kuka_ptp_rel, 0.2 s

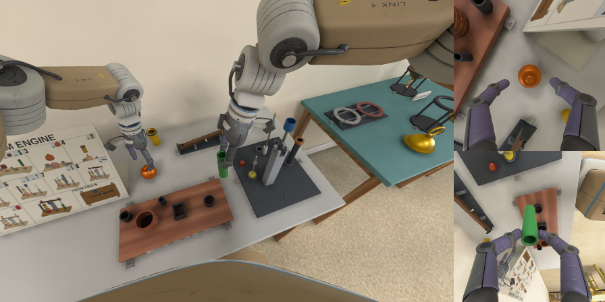R joints 111 3 -99 92 -65 20 2, 364 11 1023, -2 27 -96, -100 -5 0, 23, tips 0 -20 145, 0 20 146. L joints 95 16 -127 57 -74 24 6, 450 316 868, -17 12 -98, 57 82 0, 70, tips 0 44 146, 0 -43 147. Torso joints 523. Base. Head 0 52. Camera 97 1 1386, 62 0 -79, 0 -100 0

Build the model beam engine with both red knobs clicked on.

R: PTP_REL {A1 -3.24, A2 -4.57, A3 0.57, A4 1.57, A5 0.85, A6 -5.98, A7 7.69}
R: GRIP(8.5)
L: PTP_REL {A1 -0.03, A2 -0.07, A3 -0.05, A4 -0.13, A5 0.00, A6 0.07, A7 -0.05}
L: GRIP(71.1)
